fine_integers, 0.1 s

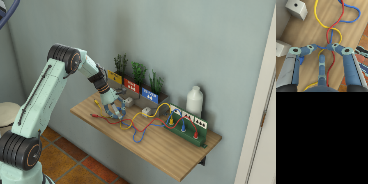R 503 269 28, 29 -40 -87, -93 -31 -17, 32, tips 0 -24 146, 20 12 146, -21 12 147. Base. Camera -115 -1028 1290, 38 69 -62, 87 -49 0
50334,26899,2842,23191,-17477,7358,3164,0,-2390,14627,2029,1197,14635,-2078,1199,14668,0,0,0

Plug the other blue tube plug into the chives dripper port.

50334,26899,2840,23191,-17478,7358,3073,0,-2341,14625,1979,1187,14639,-2080,1214,14669,-8,-8,-6
